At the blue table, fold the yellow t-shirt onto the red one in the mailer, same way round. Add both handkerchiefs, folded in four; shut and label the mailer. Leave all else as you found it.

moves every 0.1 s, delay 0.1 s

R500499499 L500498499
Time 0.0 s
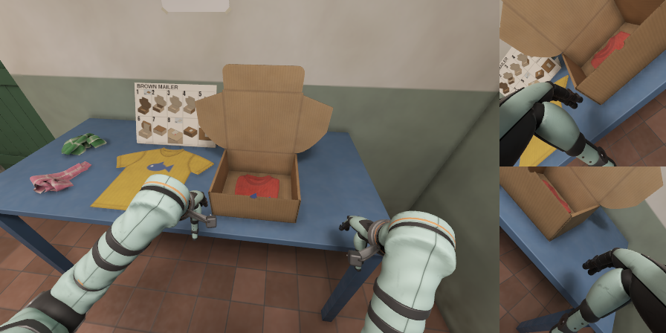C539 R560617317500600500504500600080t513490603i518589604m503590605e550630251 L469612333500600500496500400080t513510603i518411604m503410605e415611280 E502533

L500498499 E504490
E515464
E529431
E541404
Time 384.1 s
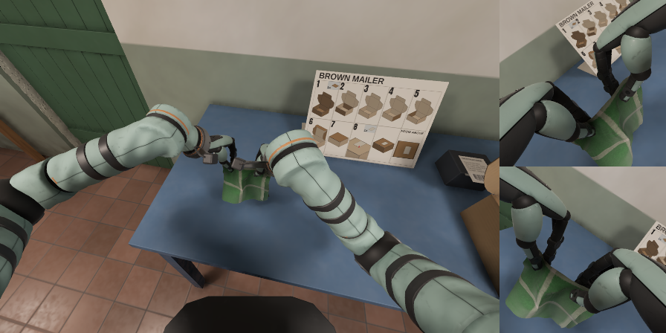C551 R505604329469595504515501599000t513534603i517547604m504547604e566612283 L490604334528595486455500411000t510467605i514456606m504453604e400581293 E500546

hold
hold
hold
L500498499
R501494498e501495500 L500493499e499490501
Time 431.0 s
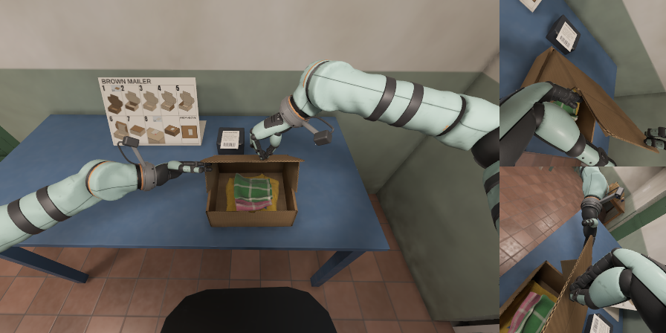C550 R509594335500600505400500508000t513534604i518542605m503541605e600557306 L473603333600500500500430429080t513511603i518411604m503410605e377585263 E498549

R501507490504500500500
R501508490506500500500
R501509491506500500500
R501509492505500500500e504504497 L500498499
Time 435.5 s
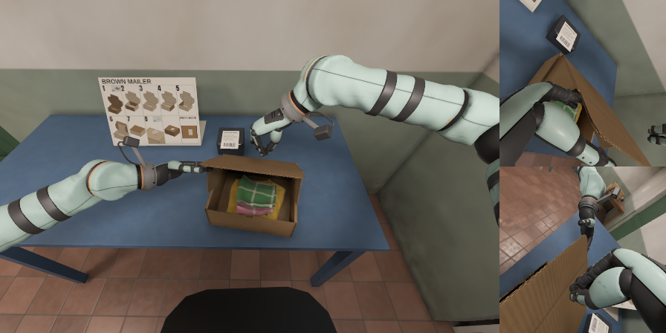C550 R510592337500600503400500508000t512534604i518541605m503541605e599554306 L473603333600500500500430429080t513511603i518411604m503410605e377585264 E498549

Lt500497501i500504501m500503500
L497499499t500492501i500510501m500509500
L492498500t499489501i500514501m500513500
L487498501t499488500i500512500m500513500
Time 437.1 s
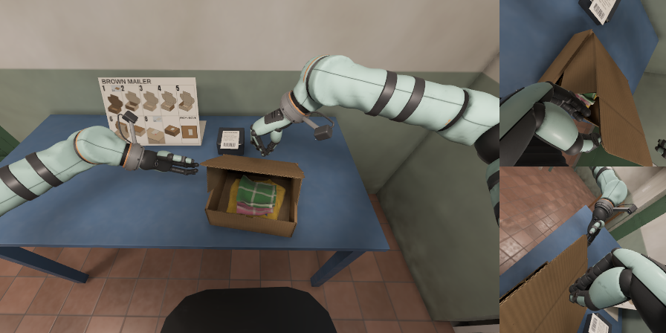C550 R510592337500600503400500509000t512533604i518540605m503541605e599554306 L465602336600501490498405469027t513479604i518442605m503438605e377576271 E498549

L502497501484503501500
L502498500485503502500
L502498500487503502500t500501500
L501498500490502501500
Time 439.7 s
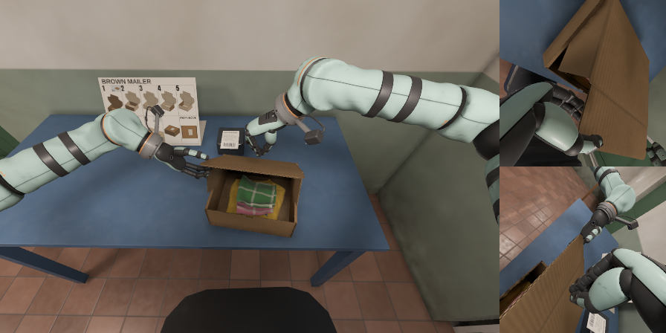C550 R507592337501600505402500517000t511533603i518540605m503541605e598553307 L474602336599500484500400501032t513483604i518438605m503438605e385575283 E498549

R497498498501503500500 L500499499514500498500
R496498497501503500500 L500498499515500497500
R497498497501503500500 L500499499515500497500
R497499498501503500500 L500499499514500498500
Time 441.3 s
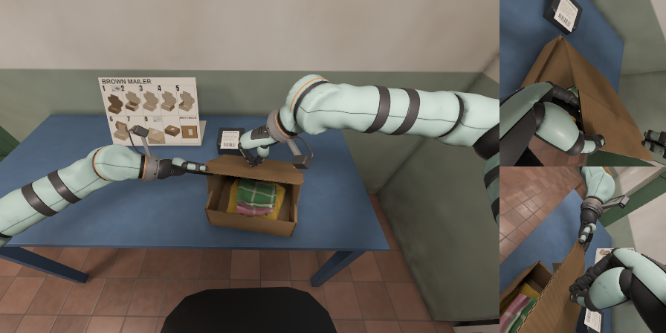C550 R503595331502599513403499525000t511533604i518540605m503541605e597553308 L474605334599500484490422438033t515484604i517438605m503438605e380585269 E498549

R500503494502500500500 L500503498510500498500t498494500i500503500m500502500
R500503495 L500502498509500499500t498489498i501506498m500503499
R501503496502500500500 L501502498509500499500t497490498
R501502496 L501502498508500499500t496493499i501503499m500501500
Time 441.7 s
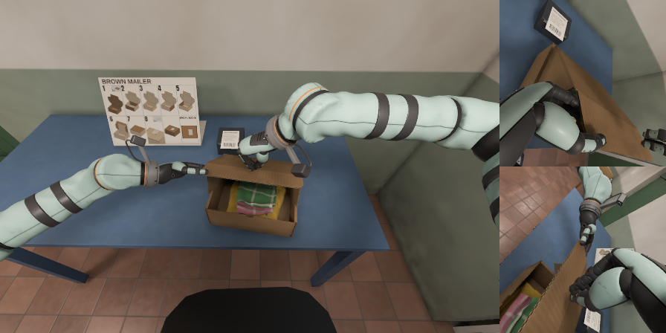C550 R503597329503599516403499525000t511533604i518541605m503541605e597554308 L474607333599500484488432428032t517484605i516439605m503440605e380589266 E498549

R500501497 Lt496496499i501502500m500499500
hold
Lt495497499m500499500
R501498499
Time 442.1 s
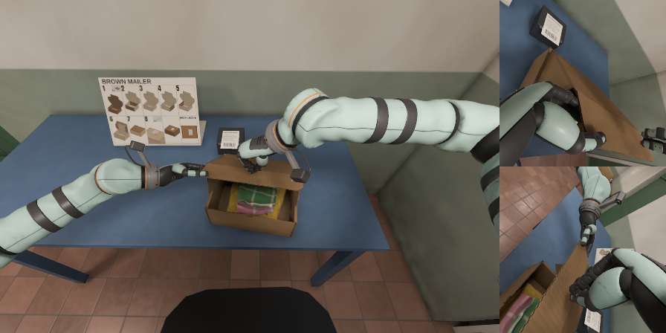C550 R503598328503599517403498525000t511533604i518541605m503541605e597555308 L474608333599500484488436424031t518483604i516438605m503440604e381591264 E498549

Lt495495500i501503500
Ri500499499 Lt495493499i501504499m500501500
R501498499 L501498499
Rt501504499 L502498499t495494499i501504500
Lt495496499i501503500
Rt501504499i500501500 Lm500499500
Lt495497500i501503500
L501498499502500500500t495498500i501502500
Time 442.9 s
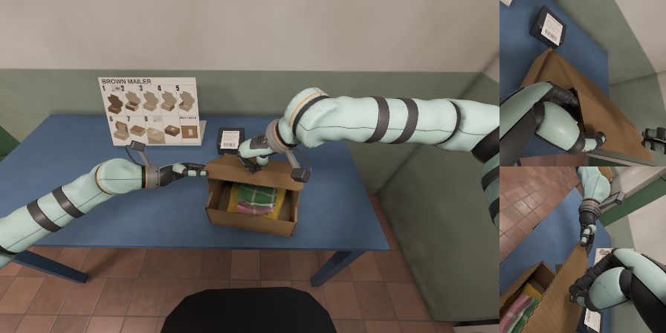C550 R503597328503599517403498525000t511533604i518539605m503541605e597555308 L474608333599500484488436424030t518482604i516438605m503440604e381591264 E498549

R501500497501500500500 L501500499504500499500
R501502496502500499500t501503499 L501501499507500499500
R501503496502500499500 L501502498509500499500
R500504495502500500500 L501502498510500499500
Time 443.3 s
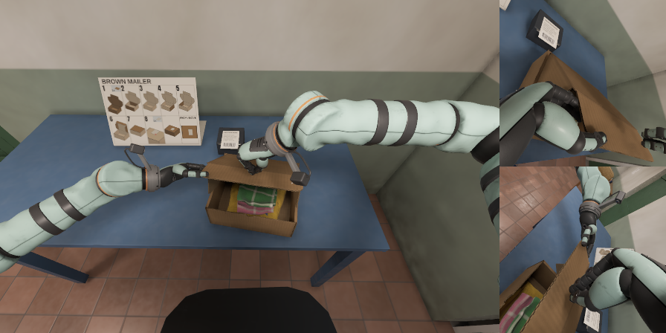C550 R503598328504598519403499525000t511533604i518539605m503541605e597555308 L474608333599500484487441420032t519483605i516438605m503440604e381593263 E498549

R500504495502500500500 L501503498510500499500
R501504496 L501502499510499498500
R501504496502500500500 L501502499510499498500
R500504497 L501502499510500499500
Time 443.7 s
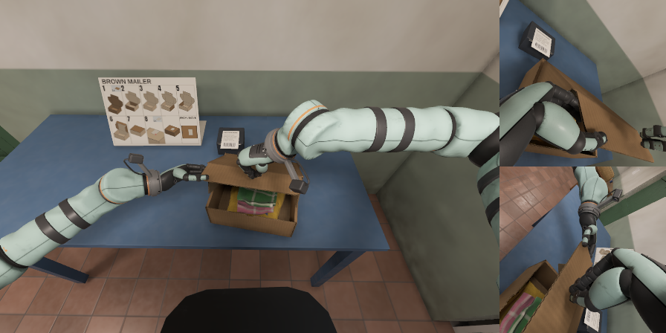C550 R503601326504598521403498525000t511533604i518539605m503541605e597557308 L474610333599499484486453413032t519483605i516438605m503440604e383597260 E498549

R500504497502500500500 L501502499510500499500
R501504497502500499500 L501503499509500499500
R501504496502500499500i501502500 L501502500509500499500
R500504497502500500500 L502502500510499498500
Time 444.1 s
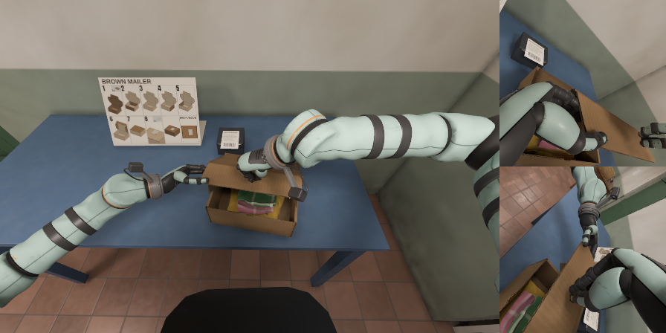C550 R503603325505597524403498525000t511533604i518539605m503541605e597558308 L474612333599500483485464408032t519483605i516438605m503440604e386603257 E498549

R500504498502500500500 L501503500510499498500
R501504497502500500500 L501503499509500499500
R501504497502500500500 L501502500510500499500
R500504498502500500500 L501502500510499498500
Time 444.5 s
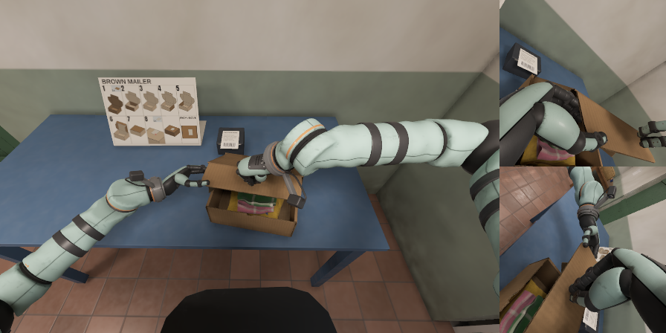C550 R502605325505596527403498525000t511533604i518540605m503541605e597561308 L474614333599500483484477404032t519483605i516438605m503440604e390609254 E498549

R500504498 L503500500510500498500e521520492
R500504498502500500500 L503500500510500499500e544535485
R501503499 L501502500e545532484
Le522514493
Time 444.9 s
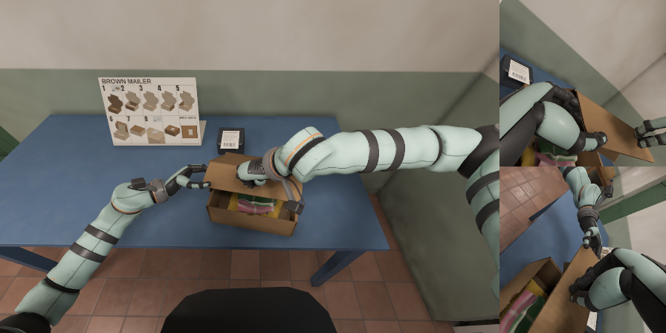C550 R502608324505595530403497525000t511533604i518540605m503541605e597563307 L475615333599500483483490402032t519483605i516438605m503440604e402619249 E498549

L500499499
Ri500501500
hold
hold
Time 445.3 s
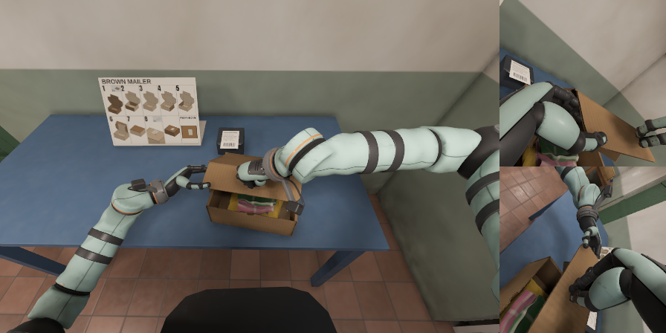C550 R502608325505595530403497525000t511533604i518540605m503541605e596564307 L474615334599500483483490402032t519483605i516438605m503440604e407622248 E498549

L500498499
R500499499
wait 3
R500500500
R500502501500501499500
R500503502501502499500 L500498499
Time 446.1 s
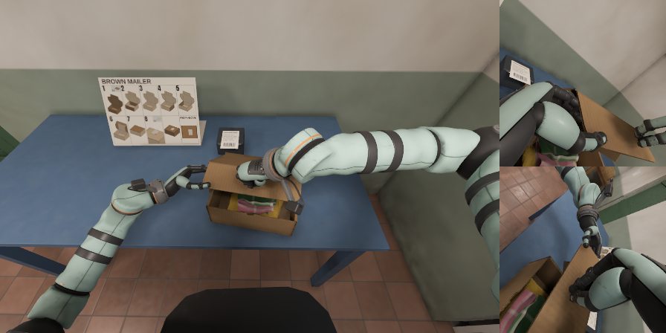C550 R502609325505595530403497525000t511533604i518540605m503541605e596564307 L474615334599500483484490402032t519483605i516438605m503440604e407622248 E498549

R500503502501502500500
R500504500
R500504500 L500498499
R500503500501500500500 L499499499e506504498
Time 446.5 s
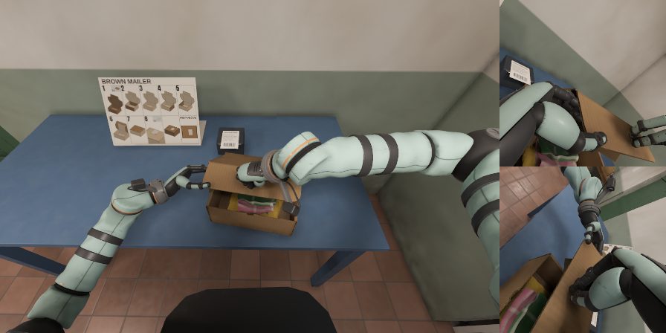C550 R502611326506595530404498527000t511533604i518540605m503541605e596565307 L474615334599500483484490402032t519483605i516438605m503440604e407622248 E498549

R501503499502500500500 L499501499501499500500e510506497
R501503499502500500500t501507498i500498499m500498499 Le512506497
R501504500502500499500t502509497i499497498 L501499500t496498500m500499501
R501504501502500499500 L502498500e493496503
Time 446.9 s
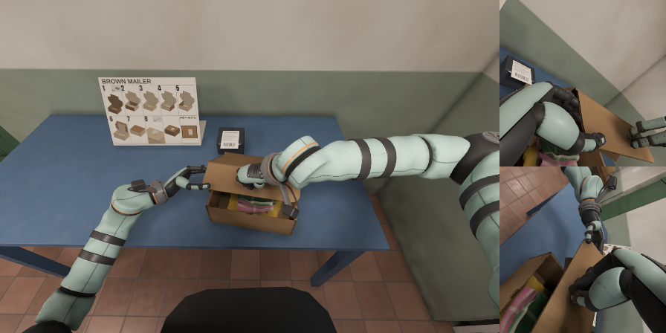C550 R502612326506594532404497527000t511534604i518539604m503541605e596567307 L474616334599500484484490402031t516483605i516438605m503440604e410624247 E498549

R501505501502500500500t502509497 L502499500t497499500e479489506
R500505501502500500500 Li501502500e484491504
R500504501502500500500i499497499
R500502500502500500500
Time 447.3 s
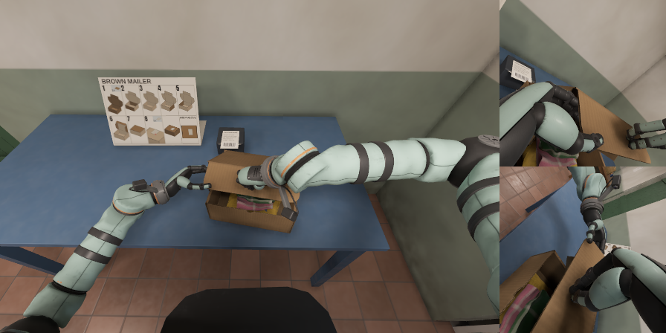C550 R502614327507593535404497527000t511534604i518539604m503541605e596569307 L474616334599500484484490402031t514482605i516437605m503439605e405621248 E498549

hold
Lt499500500
hold
Ri500497499 L500498498499500500500
L500499498495500501500
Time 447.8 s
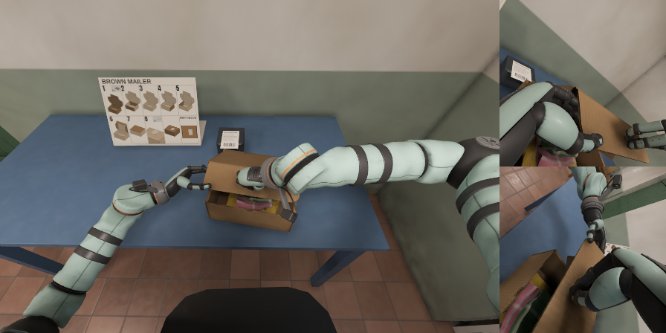C550 R502614327507593536404497527000t510534604i517538604m503541605e595569307 L474616334599500484484490402031t514482605i516437605m503439605e405621248 E498549

L500499498492500502500
L499499499490500503500
L498500499489500502500i501502500
L497500499491500502500t500501500
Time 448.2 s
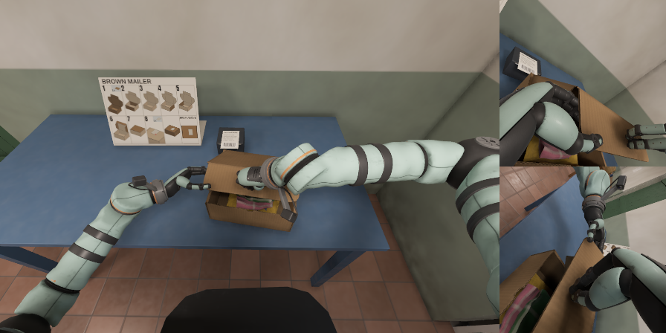C550 R502614327507593536404497527000t510535604i518539604m503541605e595569307 L474617334599501485485478404031t513482605i517437605m503439605e401618249 E498549

L496499500492500502500i502502500
L495499500494500501500
L495499500496500501500t500501500
Rt503505499i499498499m500499499 L494499500497500501500
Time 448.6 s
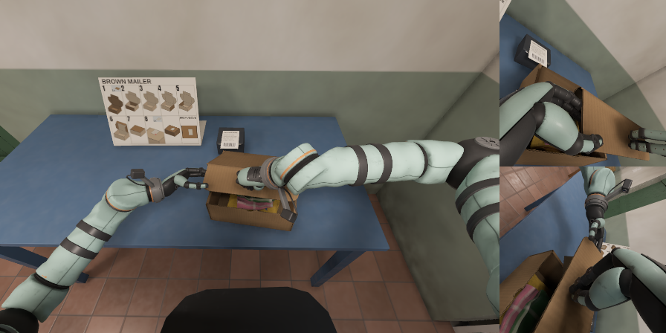C550 R502614327507593536404497527000t511535604i518539605m503541605e595570307 L472617334599501484486466407031t513482605i518438606m503439605e397615251 E498549

Rt502503500i500499500m500499500 L495499500497500501500
Ri500501500 L495499500497500501500
Rt502503499 L495499500497500501500i500501499
L495498500497500500500
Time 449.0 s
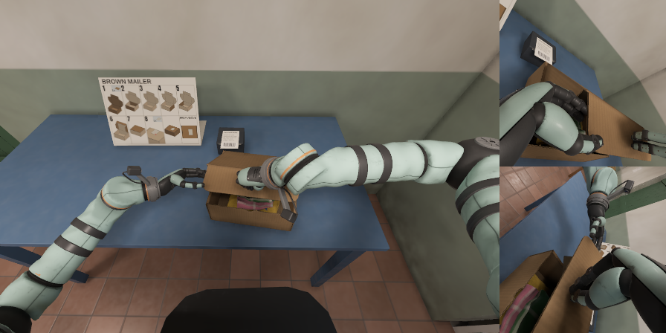C550 R502614327507593536404497527000t511534604i518540605m503541605e595570307 L469617334599501484486461409032t513483605i518438606m503439605e395614251 E498549

L495498500498500500500i499501499
Ri500499500 L495499500498500501500
L495499500497500501500
L495499500497500501500i500499501
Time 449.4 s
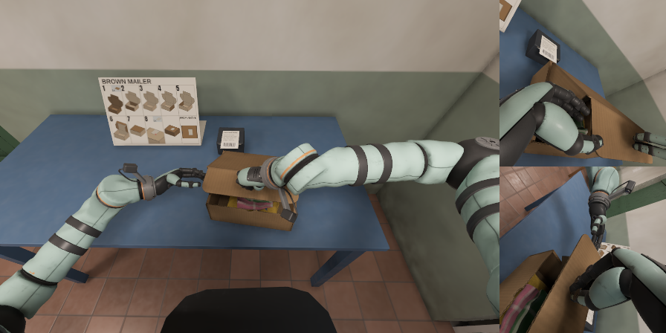C550 R502614327507593536404497527000t511534604i518541605m503541605e595570307 L467617335599501484486457411031t513483605i518439605m503439605e394612252 E498549

L495499500497500501500
L495499500497500500500
L495499500497500500500
L495499500497500501500
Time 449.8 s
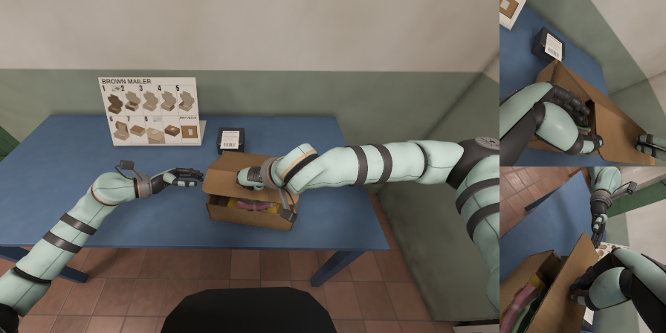C550 R502614327507593536404497527000t511534604i518541605m503541605e595570307 L464618335599501484487452413032t513483605i518438605m503439605e392611252 E498549

L497499499498500501500
hold
hold
hold
hold
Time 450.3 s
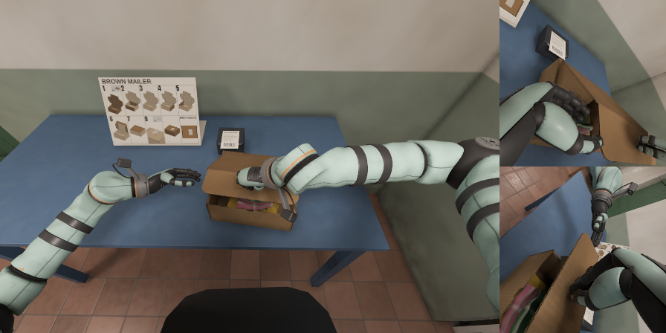C550 R502614327507593536404497527000t511534604i518541605m503541605e595570307 L463618335599502484487450415032t513483605i518438606m503439605e391609252 E498549

L501499499
hold
L501499499
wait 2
L500499499495500500500
L500498499490501501500
L499498499486501502500
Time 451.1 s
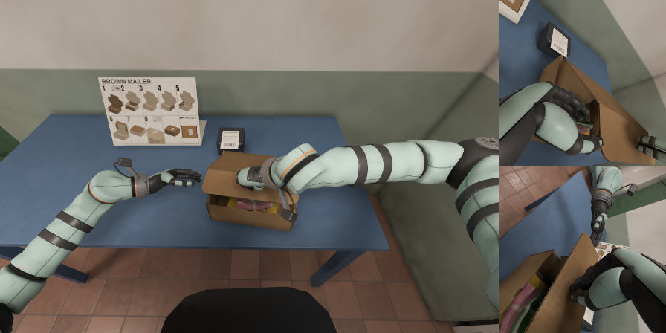C550 R502614327507593536404497527000t511534604i518541605m503541605e595570307 L463618335599501484487445417032t513483605i518438606m503439605e390609253 E498549

L499499500484501502500
L499498500483501502500
L499498499482501502500
L498498499483501502500e498491512
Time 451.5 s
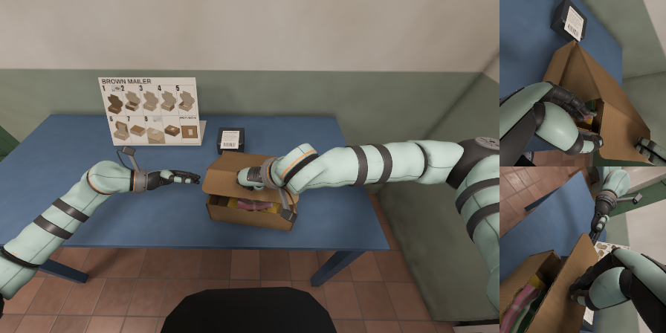C550 R502614327507593536404497527000t511534604i518541605m503541605e595570307 L462618335598499482488426434032t513483605i518438606m503439605e387604258 E498549

L499498499483501502500
L499498499483501501500
L499499499483501501500
L500498499482501502500
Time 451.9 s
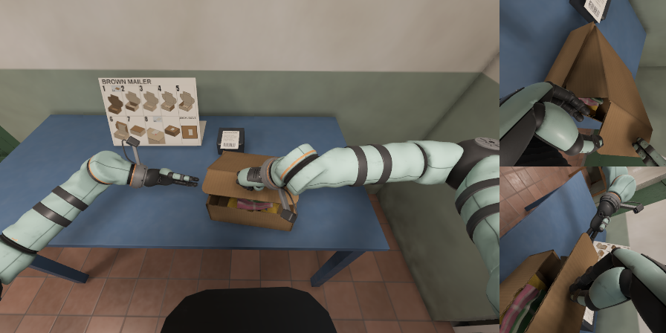C550 R502615327507593536404497527000t511534604i518541605m503541605e595570307 L461618335598496481488411456032t513483605i518438606m503439605e386600263 E498549

L499498499482501502500
L499499499483500501500
L499499499483500501500
L499498499482500501500
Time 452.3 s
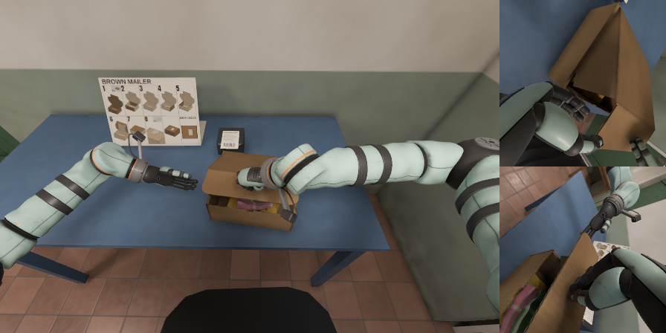C550 R502615327507593536404497527000t511534604i518541605m503541605e595570307 L461618335598493482490402483032t513483605i518438606m503439605e386596268 E498549

L500498499483500501500
L500498498483500502500
L500498498483500502500
L500499499483500501500
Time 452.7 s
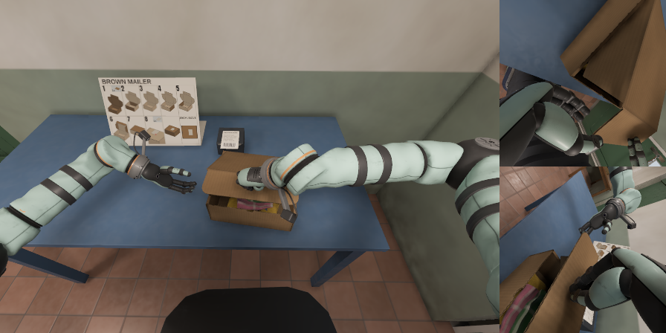C550 R502615327507593536404497527000t511534604i518541605m503541605e595570306 L460618335598490485492401510032t513483605i518438606m503439605e387593273 E498549

L500499499482500501500
L500498498482500501500
L500498498483499501500
L500498498483499501500
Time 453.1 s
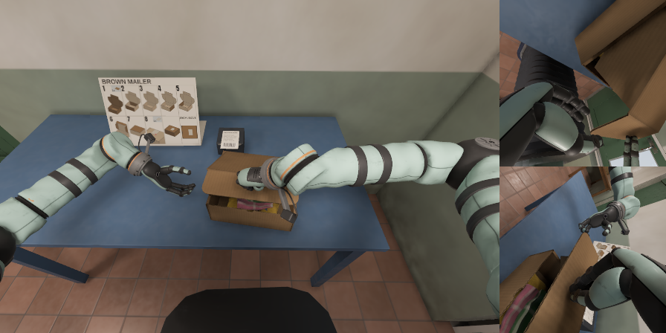C550 R502615327507593536404497527000t511534604i518541605m503541605e595570306 L460618335599488488493407536032t513483605i518438606m503439605e389591278 E498549

L500498498483499501500
L501498499483499502500
L501498499484499502500
L501499498490500501500
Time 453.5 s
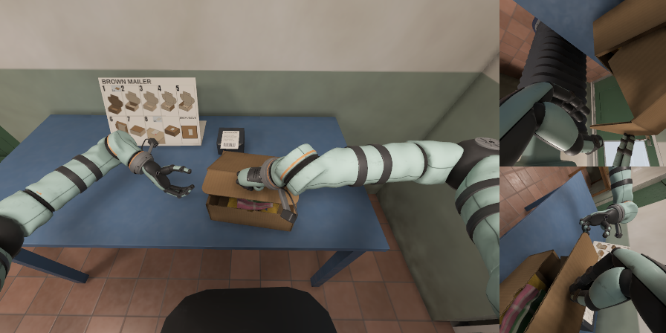C550 R502615327507593536404497527000t511534604i518541605m503541605e595570306 L460617335599488494494420560032t513483605i518438606m503439605e391590281 E498549

hold
L500498499500500500500
hold
hold
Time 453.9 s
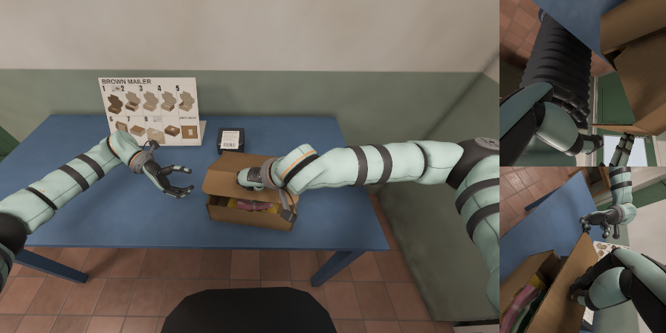C550 R502615327507593536404497527000t511534604i518541605m503541605e595570306 L459617335599488494494424564032t513483605i518438606m503439605e392589283 E498549

hold
L501499499493499501500
L501498498485499501500
Rt501502499i500500499 L501498498482499501500
L501498498482498502500
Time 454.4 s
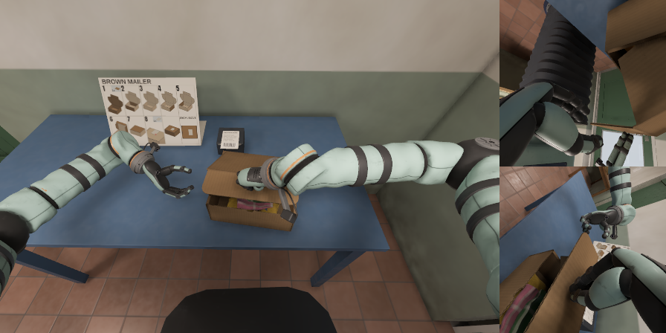C550 R502615327507593536404497527000t511534604i518541605m503541605e595570306 L459617335599488497494431572032t513483605i518438606m503439605e393589284 E498549

L501498498483498502500e506504504
Ri500499500 L501498498483498502500
L501498498483498502500
R501499499 L502497498483499502500
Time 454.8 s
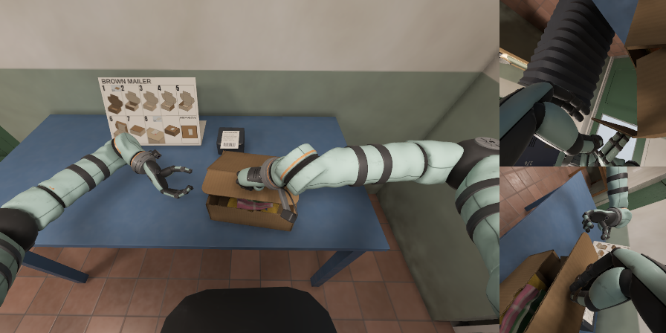C550 R502614327507593536404497527000t511534604i518541605m503541605e595570306 L459617334600491503493453588032t513483605i518438606m503439605e395590285 E498549

Rt501503499 L502498498483499502500
L501498498483498502500
L501498498482498502500
L502498498482498502500
